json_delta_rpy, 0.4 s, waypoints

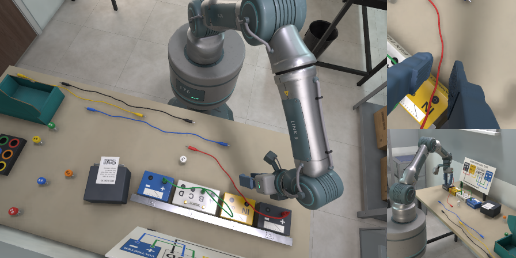R 468 376 109, -13 -37 -92, -59 77 -23, 26. Base. Camera 712 258 830, -39 -16 -91, -45 89 4

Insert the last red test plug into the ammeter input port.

{"arm": {"position": {"x": -15.5, "y": -78.5, "z": -14.9}, "rotation": {"roll": -11.0, "pitch": 16.5, "yaw": 15.2}}}
